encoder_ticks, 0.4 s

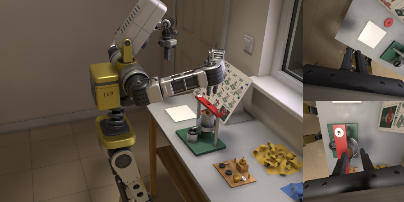R joints 105 16 -102 80 -71 85 -45, 476 -38 258, -5 3 -100, 96 28 -4, 34. L joints 96 73 -75 113 -80 109 61, 370 335 322, 0 0 -100, 33 -94 0, 12. Torso joints 464. Base. Camera -305 -1435 1074, 27 83 -48, 95 -31 -1
3239,2235,884,2958,1239,3010,1535,34,3144,2878,1196,3330,1143,3286,2743,12,464,0,0,2048

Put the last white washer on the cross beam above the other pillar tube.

3187,2262,854,2756,1250,3031,1582,34,3144,2878,1196,3330,1143,3286,2743,12,464,0,0,2048
